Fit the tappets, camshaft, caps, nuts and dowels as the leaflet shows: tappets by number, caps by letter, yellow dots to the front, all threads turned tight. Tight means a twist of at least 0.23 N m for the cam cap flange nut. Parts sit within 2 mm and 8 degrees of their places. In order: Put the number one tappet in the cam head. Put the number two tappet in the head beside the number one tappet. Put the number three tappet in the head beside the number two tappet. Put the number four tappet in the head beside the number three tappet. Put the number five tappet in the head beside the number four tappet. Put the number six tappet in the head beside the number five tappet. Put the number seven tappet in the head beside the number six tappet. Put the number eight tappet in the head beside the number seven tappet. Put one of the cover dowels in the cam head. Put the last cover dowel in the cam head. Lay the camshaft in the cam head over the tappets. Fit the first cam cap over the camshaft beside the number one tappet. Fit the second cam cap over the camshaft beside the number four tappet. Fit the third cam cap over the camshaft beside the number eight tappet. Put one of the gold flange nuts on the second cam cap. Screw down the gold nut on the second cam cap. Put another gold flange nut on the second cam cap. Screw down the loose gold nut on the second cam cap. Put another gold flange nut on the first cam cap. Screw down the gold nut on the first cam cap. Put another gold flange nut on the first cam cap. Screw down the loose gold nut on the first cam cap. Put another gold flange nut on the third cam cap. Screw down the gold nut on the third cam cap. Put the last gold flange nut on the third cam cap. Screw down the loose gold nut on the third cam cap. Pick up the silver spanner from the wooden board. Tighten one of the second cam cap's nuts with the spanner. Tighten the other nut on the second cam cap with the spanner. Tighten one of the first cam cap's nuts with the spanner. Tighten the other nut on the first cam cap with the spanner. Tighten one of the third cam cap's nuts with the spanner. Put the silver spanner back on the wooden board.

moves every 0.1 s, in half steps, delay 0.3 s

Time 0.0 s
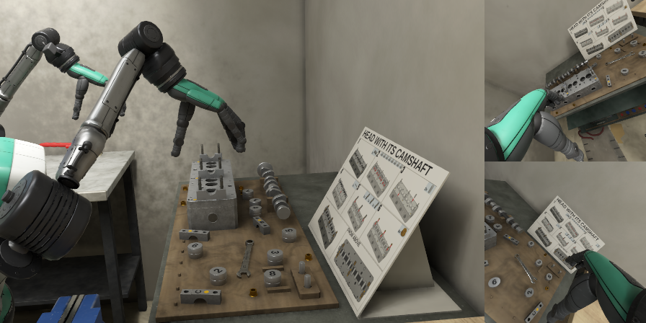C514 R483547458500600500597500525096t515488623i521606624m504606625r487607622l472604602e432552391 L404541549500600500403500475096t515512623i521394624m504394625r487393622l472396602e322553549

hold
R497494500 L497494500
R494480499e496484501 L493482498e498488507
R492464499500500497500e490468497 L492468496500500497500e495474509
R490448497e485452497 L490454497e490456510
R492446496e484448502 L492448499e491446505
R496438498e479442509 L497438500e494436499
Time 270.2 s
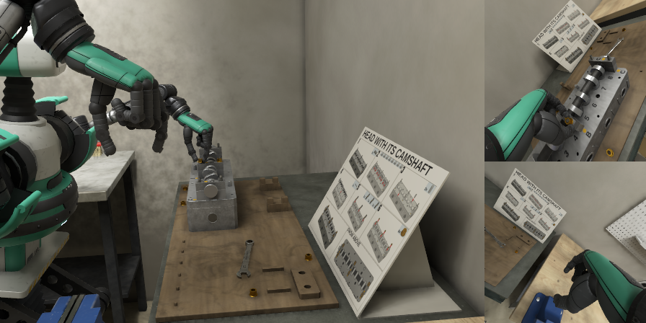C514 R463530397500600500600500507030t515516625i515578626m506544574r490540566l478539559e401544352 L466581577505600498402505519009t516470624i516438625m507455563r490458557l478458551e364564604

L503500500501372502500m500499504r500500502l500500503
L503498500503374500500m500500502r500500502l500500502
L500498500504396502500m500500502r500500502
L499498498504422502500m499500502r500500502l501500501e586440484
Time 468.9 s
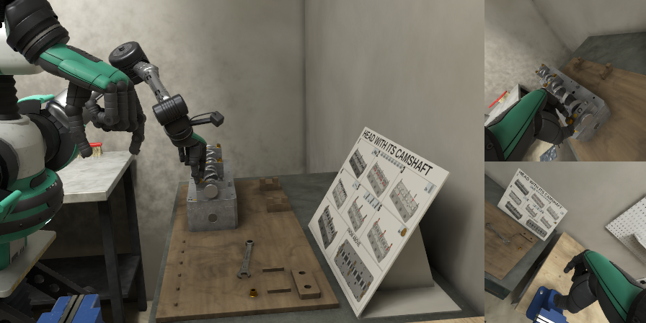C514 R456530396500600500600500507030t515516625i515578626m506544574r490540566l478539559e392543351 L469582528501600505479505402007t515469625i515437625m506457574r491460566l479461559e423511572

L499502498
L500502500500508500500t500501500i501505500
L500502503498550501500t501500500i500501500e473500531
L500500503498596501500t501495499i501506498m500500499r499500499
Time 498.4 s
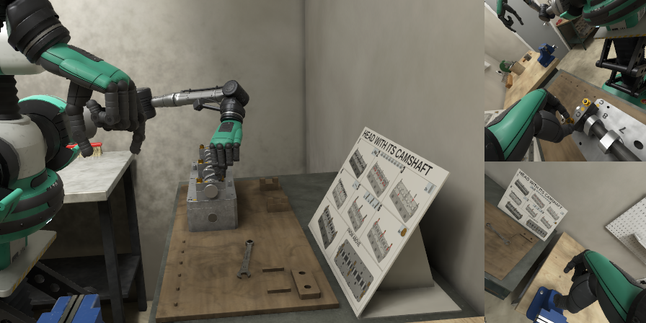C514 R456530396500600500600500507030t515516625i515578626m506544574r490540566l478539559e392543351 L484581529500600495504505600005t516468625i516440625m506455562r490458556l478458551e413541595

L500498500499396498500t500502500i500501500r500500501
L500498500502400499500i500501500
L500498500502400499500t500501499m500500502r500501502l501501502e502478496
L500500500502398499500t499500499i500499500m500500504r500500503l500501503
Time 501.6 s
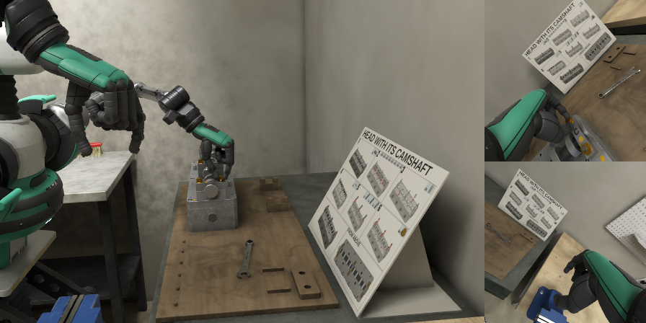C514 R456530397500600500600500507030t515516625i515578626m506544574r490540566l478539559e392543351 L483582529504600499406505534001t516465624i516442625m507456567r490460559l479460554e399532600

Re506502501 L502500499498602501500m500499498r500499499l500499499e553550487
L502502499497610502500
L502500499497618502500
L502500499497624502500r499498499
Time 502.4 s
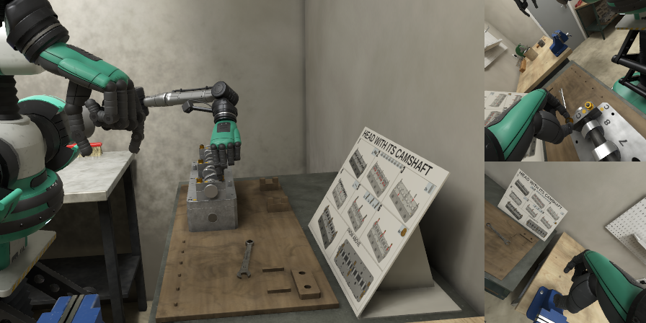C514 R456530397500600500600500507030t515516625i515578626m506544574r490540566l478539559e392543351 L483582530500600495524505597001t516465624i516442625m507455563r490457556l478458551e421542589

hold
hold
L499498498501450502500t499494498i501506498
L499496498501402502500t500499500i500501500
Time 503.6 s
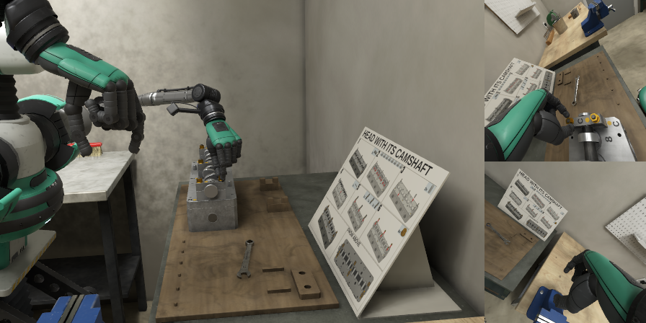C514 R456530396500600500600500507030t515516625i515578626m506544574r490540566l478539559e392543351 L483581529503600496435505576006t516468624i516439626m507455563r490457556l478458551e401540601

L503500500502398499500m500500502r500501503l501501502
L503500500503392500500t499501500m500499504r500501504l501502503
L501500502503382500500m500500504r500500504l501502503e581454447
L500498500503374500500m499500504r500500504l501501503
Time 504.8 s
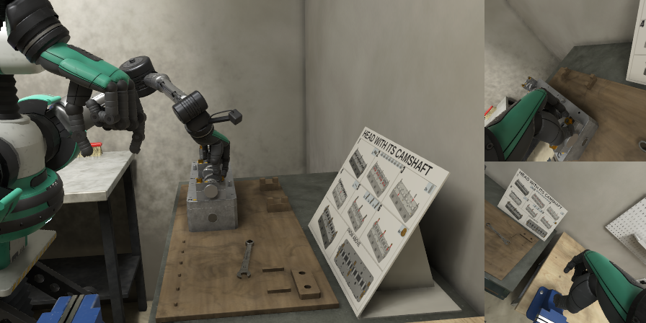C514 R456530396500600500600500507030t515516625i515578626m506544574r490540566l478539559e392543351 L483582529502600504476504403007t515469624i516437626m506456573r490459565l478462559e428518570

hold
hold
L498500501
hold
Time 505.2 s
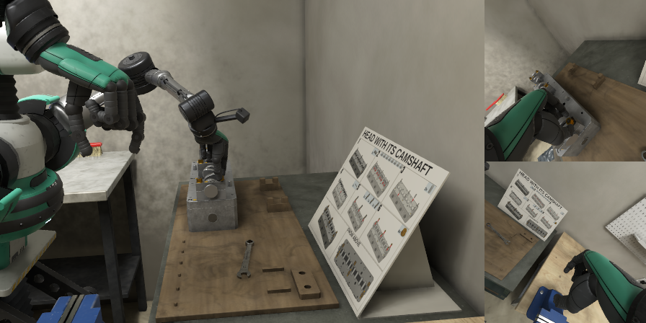C514 R456530397500600500600500507030t515516625i515578626m506544574r490540566l478539559e392543351 L483581530501600504479504402007t515469624i516437626m506456574r490459566l478461559e429518570

hold
hold
hold
L500500500t499498500i500504500e499494496
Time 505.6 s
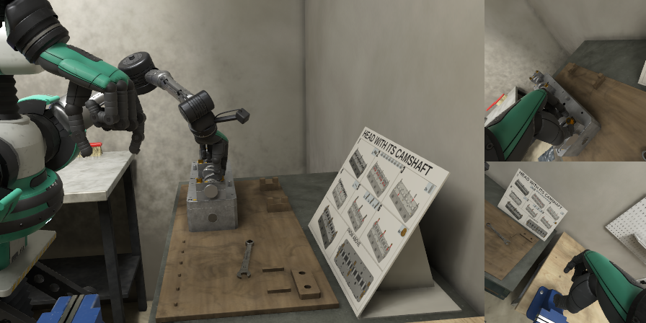C514 R456530396500600500600500507030t515516625i515578626m506544574r490540566l478539559e392543351 L483581530501600504479504402007t515469624i516437626m506456574r490459566l478461559e429518570

L500502500t499496500i500506500e497486492
L500502500t500496500i501506500e497484490
L500502500500508500500t500501500i501507500e493486498
L500502500500548500500t501497499i501505498e474490528
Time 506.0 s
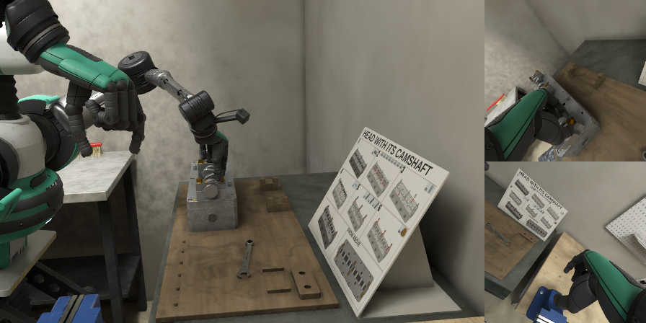C514 R456530396500600500600500507030t515516625i515578626m506544574r490540566l478539559e392543351 L483582530501600504479504402004t515468624i516440626m506456574r490459566l478461559e428516569

L500502500500594500500t501492497i501509496m500500498r500500499l501500499
L498500501500622500500t501487496i502513494m500500497r500500497l501500497
L498498501499628498500t501487496m500500497
L498498501499628498500m500500497r500500497l501500497
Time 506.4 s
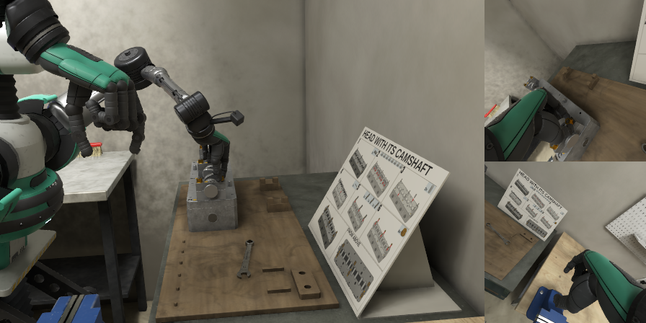C514 R456530396500600500600500507030t515516625i515578626m506544574r490540566l478539559e392543351 L483582530502600504450504414002t515467624i516443626m506456574r490459565l478461559e423515575

L498498501499626498500m500500497r500500497
L498498501499616498500m500500497l501499498e421560564
L500498500499604498500m500500497r500500497l500500498
L500498500497598500500
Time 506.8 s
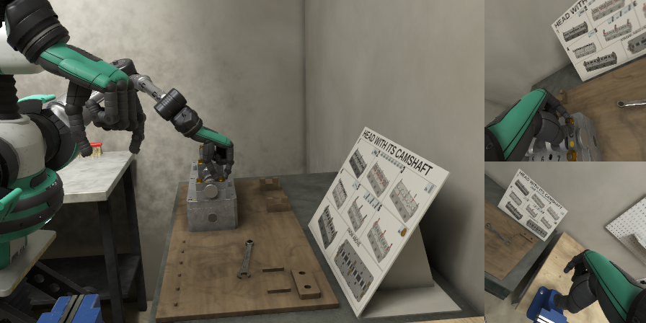C514 R456530397500600500600500507030t515516625i515578626m506544574r490540566l478539559e392543351 L483582530504600501401504485001t516466624i516443625m506456570r490459561l479461555e406525595

L501498502497594500500t500489497m500500497r500499497l500500498
L501498502497592500500
L500498500497594500500i502514495m500500497r500499498l500499499e524534499
Re498500501 L500498500498600501500e547546489
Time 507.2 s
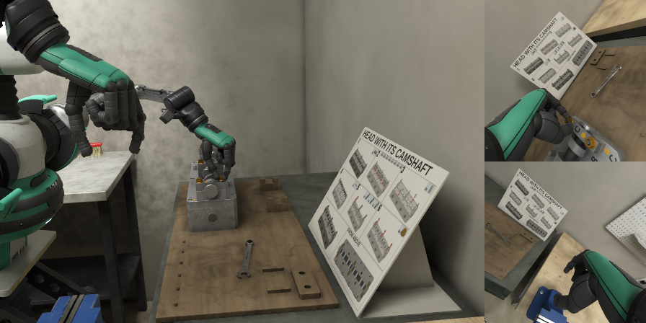C514 R456530397500600500600500507030t515516625i515578626m506544574r490540566l478539559e392543351 L483582530504600498415504552001t515465624i516442626m506456566r490459558l479461553e398533601

L501500502498608501500
L500500500498616501500m500499499r500499499l500499499
L500498500498624501500
L500498500498628501500e605502423
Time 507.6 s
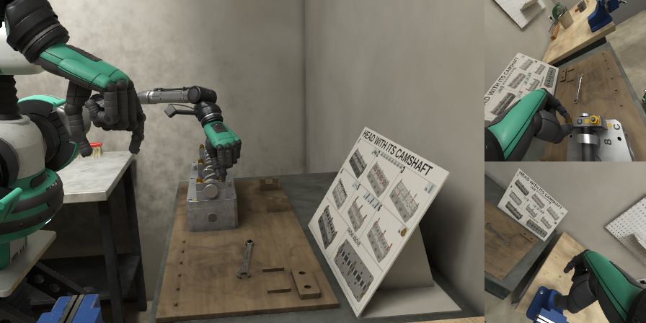C514 R456530397500600500600500507030t515516625i515578626m506544574r490540566l478539559e392543351 L483582530502600496477505597001t516465624i516442626m507455564r490458557l478460552e406540599

L502498499500614503500
L499498498500568503500
hold
L498498501501504502500
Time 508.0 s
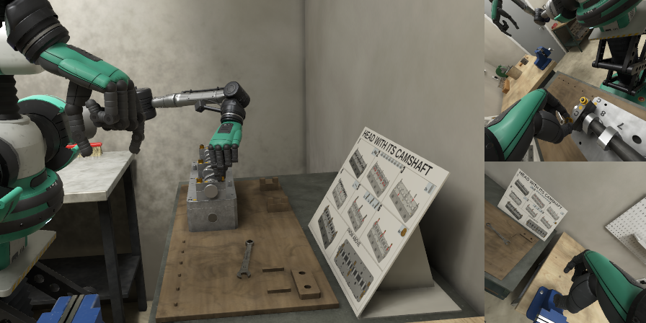C514 R456530396500600500600500507030t515516625i515578626m506544574r490540566l478539559e392543351 L483582530498600495549505587002t515465624i516442626m507455563r490458556l478459551e425542585

hold
hold
L500496500500450500500t500493498i502509497
L500494500500400500500t500498499i500502499e424496569
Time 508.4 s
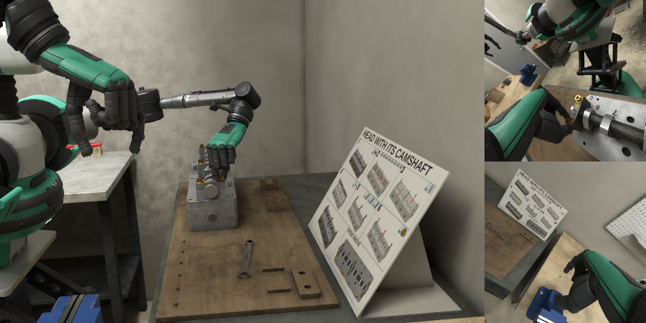C514 R456530397500600500600500507030t515516625i515578626m506544574r490540566l478539559e392543351 L483582530497600495558506581002t515465624i516443626m507455563r490458556l478459551e428542583

L498494504500374500500t499500500i500499500
L497496502500374500500t500501500i499498500
L498498501499380498500t501502500i500499500e411492552
L500498500499388498500t501503500i500499500
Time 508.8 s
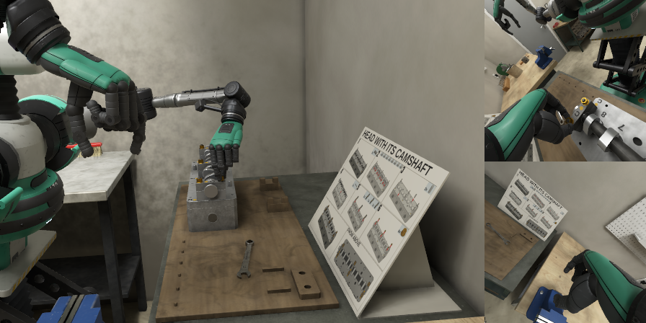C514 R456530397500600500600500507030t515516625i515578626m506544574r490540566l478539559e392543351 L483582530499600495508505600004t514466624i516441626m507455563r490458556l478459551e416541593

L500498500499394498500i500499499
L499498498499398498500t500501500
L499498498500400497500i499498500m500502503r500500503l500500502
L499498498502400499500m500501504r500501504l500501503
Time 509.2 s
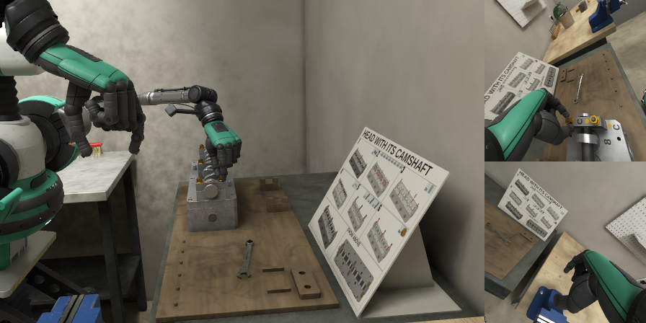C514 R456530396500600500600500507030t515516625i515578626m506544574r490540566l478539559e393543351 L483582530502600496435504576007t515469624i516439626m507455563r490458556l478459551e401540601

L502498499502398499500i500499500m500501507r500503504l501502506e532470483
L502498499502392499500r500501505
L502498499502382499500m500500502r500501504l500500503e579448446
L500500497502376499500m500500502r500499503l500500502
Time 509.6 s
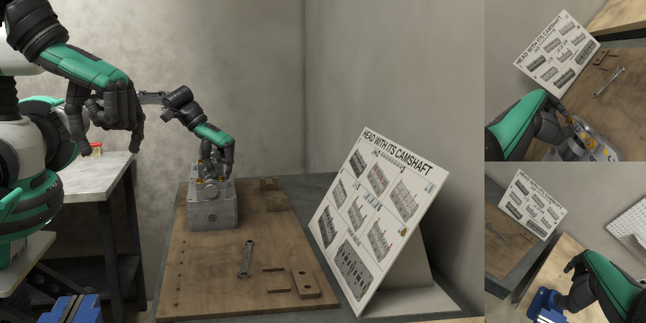C514 R456530397500600500600500507030t515516625i515578626m506544574r490540566l478539559e392543351 L483582530504600498401504517008t515469624i515437626m507456567r490459560l478460554e402537600

L502498499504372499500r500500502l500500502
L502498499504372502500m499500502r500500502e595456398
L500500497504372502500m499500502e574432387
L499496498503398500500m500500502e545432402
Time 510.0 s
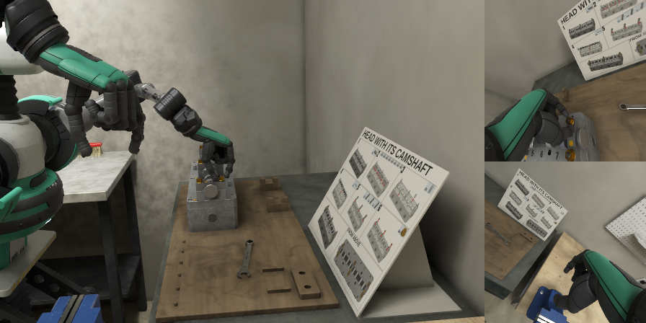C514 R456530396500600500600500507030t515516625i515578626m506544574r490540566l478539559e392543351 L483582530504600501422504438008t515469624i515437625m507457571r490459564l478461558e418528588

L500494500504444499500m500500502
hold
L500500503
hold
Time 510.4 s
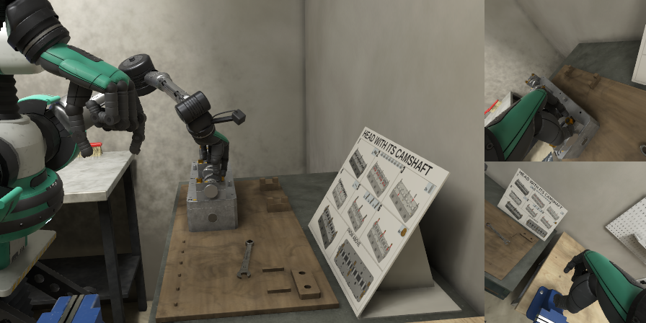C514 R456531396500600500600500507030t515516625i515578626m506544574r490540566l478539559e392543351 L483581529501600505479505402008t515469624i516437625m506457574r490460566l478461559e428518570

Lt500496500i500504500
Le496488495
L500502500t500496500i500505500
Lt500501500i501505500e494482492
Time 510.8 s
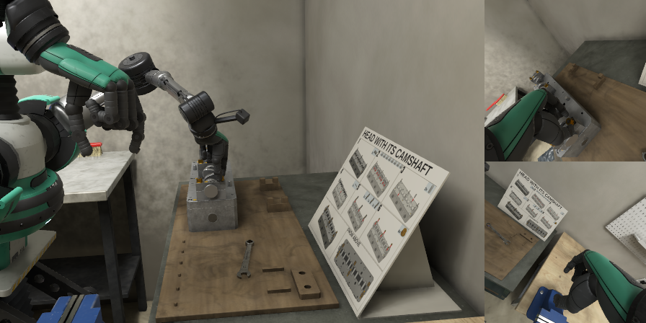C514 R456530397500600500600500507030t515516625i515578626m506544574r490540566l478539559e392543351 L483582530501600505479505402005t515468624i516439625m506457574r490460566l478461559e429518570

L498504501498526501500i500503500
L498500501498574501500t501495498i501504498
L500500503500612500500t501489497i501509496m500500497r500500498l500500498
L498498501499626498500t501486496i502512495r500500497l501500497
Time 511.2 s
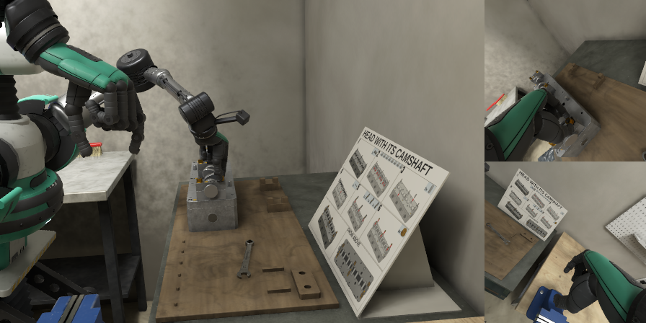C514 R456530396500600500600500507030t515516625i515578626m506544574r490540566l478539559e392543351 L483582530501600505474505404004t515468624i516441626m506457574r490460566l478461559e427515570

L498498501499626498500m500500497e409542601
L500498500499626498500m500500497r500500497l501499498
L500498500499622498500m500500497r500500497l500500498
L501498502499610498500t500489497m500500497l500500498e429554555
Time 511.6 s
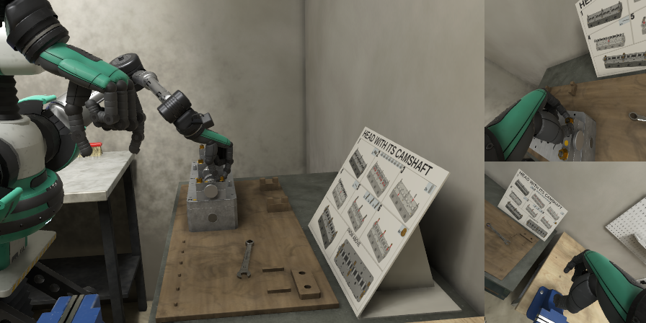C514 R456530397500600500600500507030t515516625i515578626m506544574r490540566l478539559e392543351 L483582530503600502411504454001t516465624i516442625m506456571r491460563l479461557e413520588

L501498502499602498500m500500497r499500497l500500498
L500498500497596500500
L500498500497592500500m500500497r500499497l500499498
L501498502497592500500e514530502
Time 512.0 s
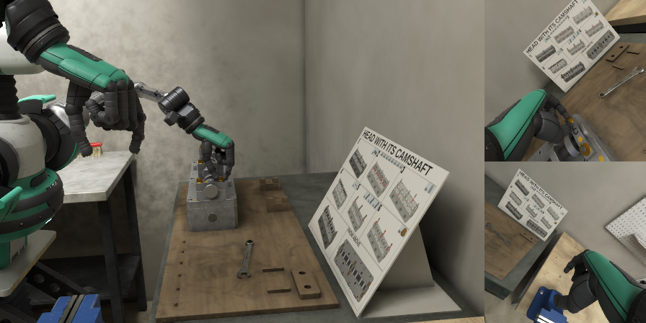C514 R456530397500600500600500507030t515516625i515578626m506544574r490540566l478539559e392543351 L483582530504600499405504530001t516465624i516442625m506456568r490460560l479460554e399531600

Re498500501 L501498502497598500500m500500497l500499498e536544495
L500498500497604500500t500489496m500499498r499499499e555546483
L500500500498612501500
L500498500498620501500
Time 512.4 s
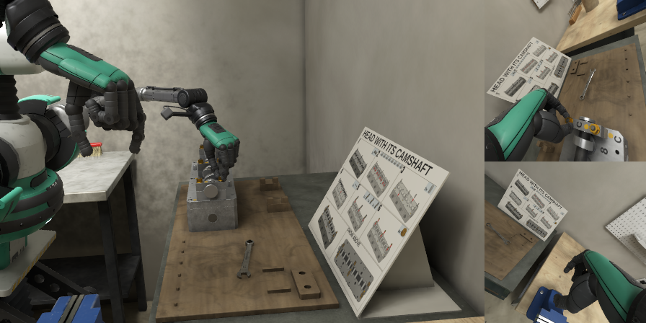C514 R456530397500600500600500507030t515516625i515578626m506544574r490540566l478539559e392543351 L483582530503600496443504582001t515465624i516442625m506456564r490459557l478459552e402537600

L502498499498626501500m500500499r500498499
L500498497500626500500e603498417
L499498498500594500500
L499498498500546500500
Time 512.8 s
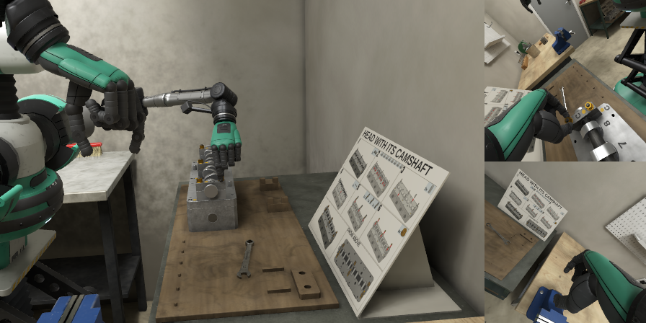C514 R456530397500600500600500507030t515516625i515578626m506544574r490540566l478539559e392542351 L483582530499600495520505598001t515465624i516442625m506455563r490458556l478459551e418542591

hold
hold
L498496501503450500500t501489497i502510497
L500494500501400502500t501495499i501505499e428496566
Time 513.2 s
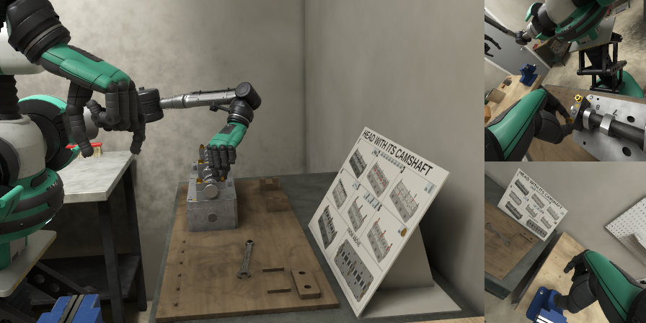C514 R456530397500600500600500507030t515516625i515578626m506544574r490540566l478539559e392543351 L483582530497600495558506581002t515465624i516442625m506455562r490457556l478459551e427542583

L498494501500374500500t501500500i500499500
L497496502500374500500t500501500i499499500
L498496501499382498500t500502500i499498500e411492552
L500498500499390498500t501502500
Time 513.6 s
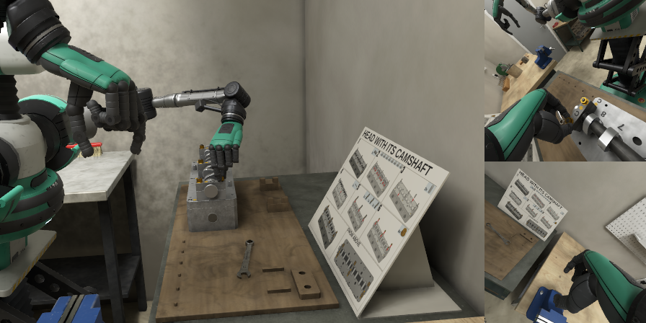C514 R456530397500600500600500507030t515516625i515578626m506544574r490540566l478539559e392543351 L483582530499600495508505600003t515466624i516441625m506455562r490457556l478459551e416541593

L500498500499396498500i500500499
L500498500499400498500
L500498500500402497500
L499500498502400499500m500500502r500501502l500501501e508478494
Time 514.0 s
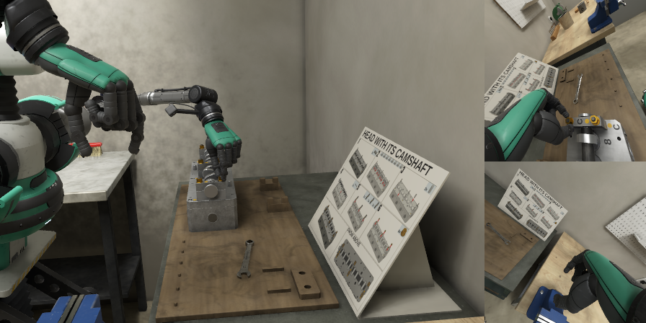C514 R456530396500600500600500507030t515516625i515578626m506544574r490540566l478539559e392543351 L483582530503600496430505571006t515469624i516439625m506455562r490457556l478459551e401540601

L499500498502398499500i500499500l501502502
L502498499502392499500l501502502
L502500499502384499500m500500502r500500502l500500502e579456449
L502498499502376499500m500499503r500501502l500500503
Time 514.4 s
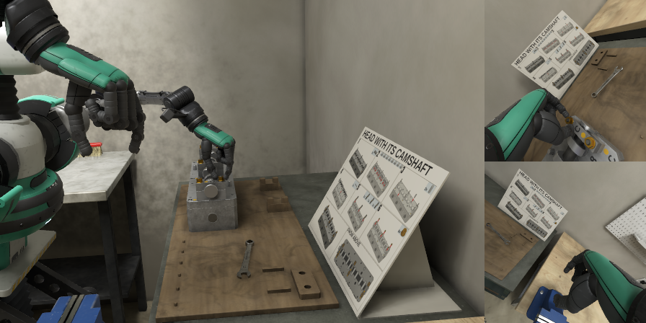C514 R456530397500600500600500507030t515516625i515578626m506544574r490540566l478539559e392542351 L483582530504600498402504519007t515469624i516438625m506455564r490458557l478460552e401537600

L503496500504372499500m500501506r500501505l500500503e601452411
L502498499504370502500m500501506l501501504e597456400
L500500497504372502500i500500501m500500504r500501505l501500504e577436387
L499498498504394499500m500500502r500500502l500500502e548432399
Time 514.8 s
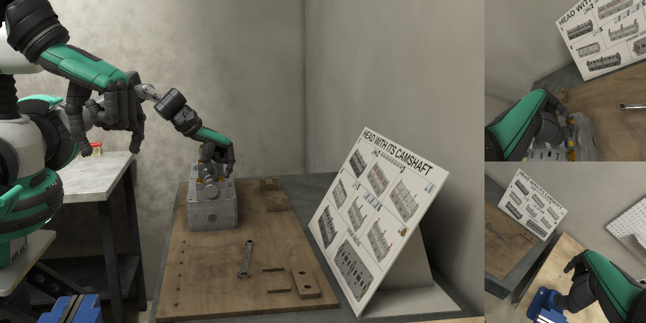C514 R456530397500600500600500507030t515516625i515578626m506544574r490540566l478539559e392543351 L483582530504600501420503440007t515469624i516438625m507455567r490459561l478461555e418528588

L498494501504440499500m500500502r500500502l500500501
Lr500500501
Lm500500502
hold
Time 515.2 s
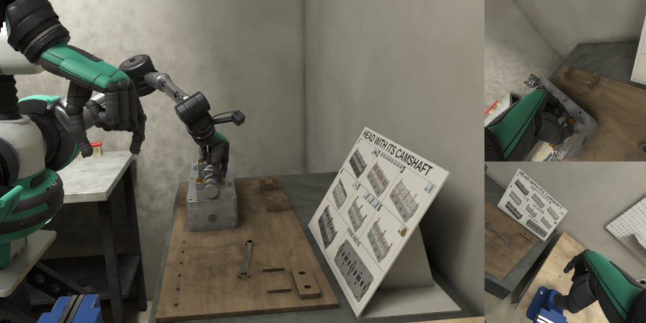C514 R456531396500600500600500507030t515516625i515578626m506544574r490540566l478539559e392543351 L483582529501600504478504403007t515469624i516437626m507456572r490459565l478461559e428518570

Ll500500501
Lt500498500i500504500
L500502500t499495500i500506500e498492497
Li501507500e497486492
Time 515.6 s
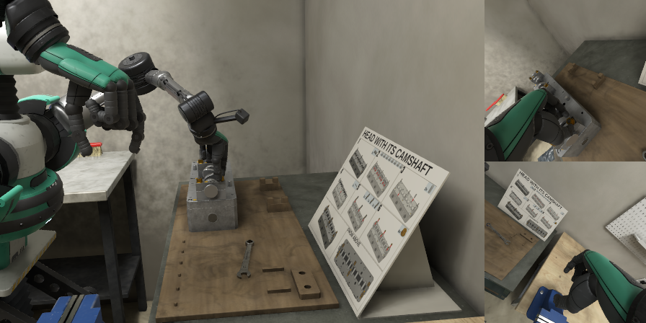C514 R456530397500600500600500507030t515516625i515578626m506544574r490540566l478539559e392543351 L483582530501600504479505402007t515469624i516438626m507456574r490459566l478461559e429518570

L500502500t499500500i501506500
L500502500500504500500t501495499i501506498l501500499e495486494
L500502500500544500500t501490497i501511496m500500497r500500497l501500497e476488524
L500500500500592500500t502486495i502513494
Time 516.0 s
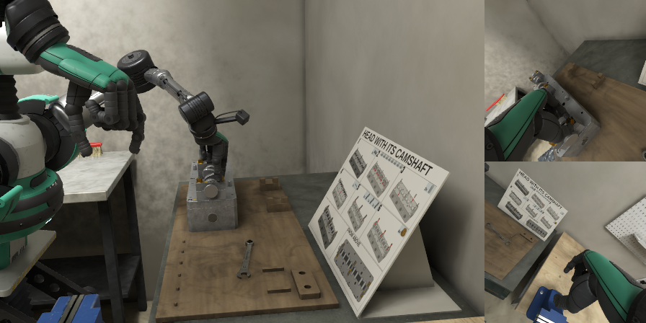C514 R456530396500600500600500507030t515516625i515578626m506544574r490540566l478539559e392543351 L483582530501600505479505402003t515467625i516442627m507456574r490459566l478461560e428516569

L498500501500620500500m500500497r500500497l501500497
L500500503499626498500m500500497r500500497l501499497
L501500502497626500500t501488496m500500497
L500500500500626500500m500500497r500500497l500500498e408560587
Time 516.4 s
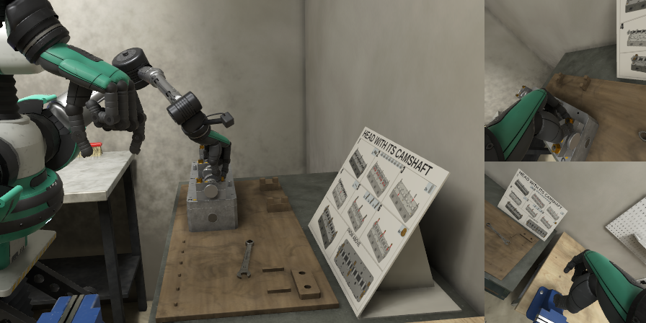C514 R456530396500600500600500507030t515516625i515578626m506544574r490540566l478539559e392543351 L483582530503600503425505434001t516465624i516443626m507456571r490460562l479461556e420516580

L500500500499616498500m500500497l500500498
L500500500499606498500m500500497r500499497l500500498
L500500500497598500500
L500498500497594500500m500500497l500499499
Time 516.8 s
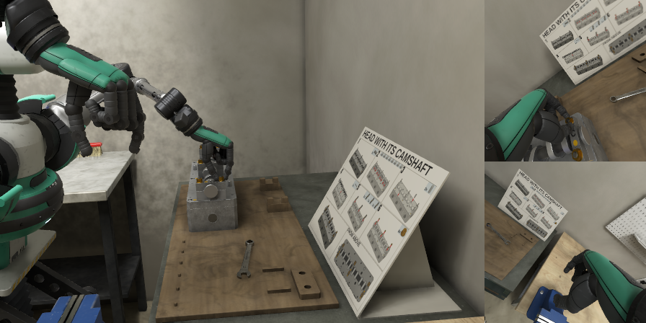C514 R456530397500600500600500507030t515516625i515578626m506544574r490540566l478539559e392543351 L483582530504600501400504503001t516465624i516442626m507456567r490460559l479460554e403527597

L500498500497592500500t500489497r499499498l500499499
L500498500497594500500e520530500
Re500500500 L500498500500600500500e545544490
L500500500500608500500m500499499r500499499l500499499
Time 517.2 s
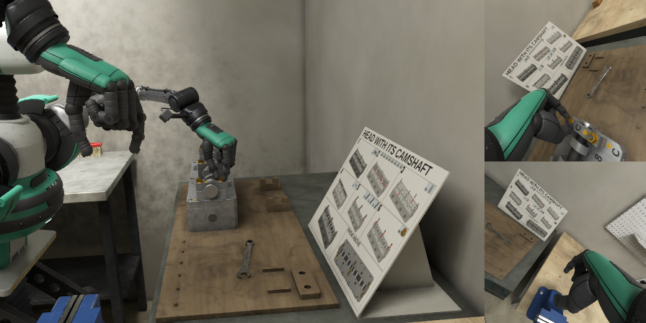C514 R456530397500600500600500507030t515516625i515578626m506544574r490540566l478539559e392543351 L483582530503600496428505570001t515465624i516442626m507456564r490458557l479459552e399535601

L500500500498616501500
L500498500497624500500
L500498500497628500500
L499498498500616500500e591498422
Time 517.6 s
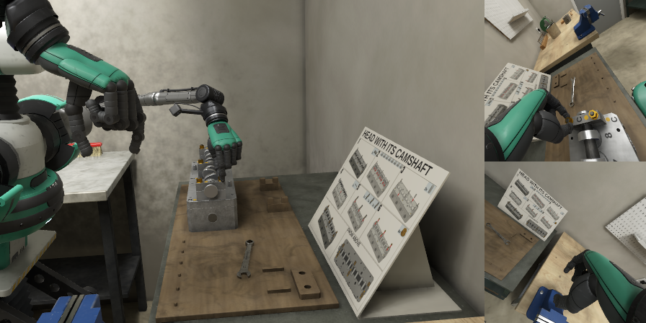C514 R456530397500600500600500507030t515516625i515578626m506544574r490540566l478539559e392543351 L483582530500600496485504599002t515465624i516442626m507455563r490457556l478458551e411541596

L499498498500572500500
L499498498502528499500
L498498501
hold
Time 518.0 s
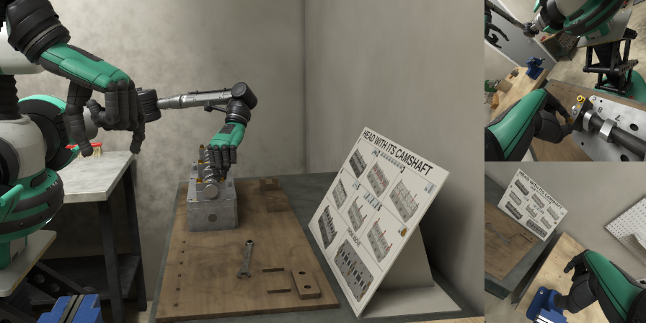C514 R456530396500600500600500507030t515516625i515578626m506544574r490540566l478539559e392542351 L483582529497600495556506582002t515466624i516443626m507455563r490457556l478458551e427542583

L498498501501500502500
hold
L500498500500470500500t501494498i501506498
L498496501502422499500t500501500i500499500e440498557
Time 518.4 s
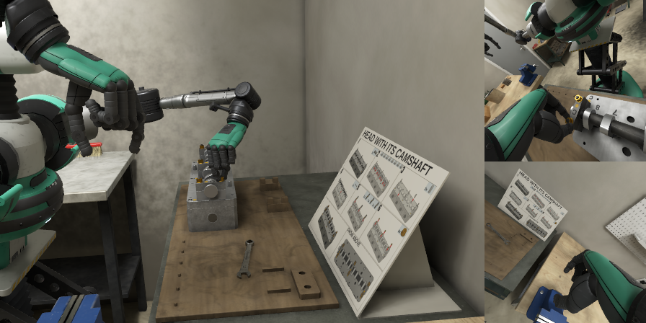C514 R456530397500600500600500507030t515516625i515578626m506544574r490540566l478539559e392542351 L483582529497600495558506581002t515466624i516443626m507455563r490457556l478458551e427542583

L497494502502386499500
L497496502500374500500t500501500i500498500e395492574
Re503502500 L498496501499378498500t501502500i500499500
L500498500499388498500t500503500i499498500
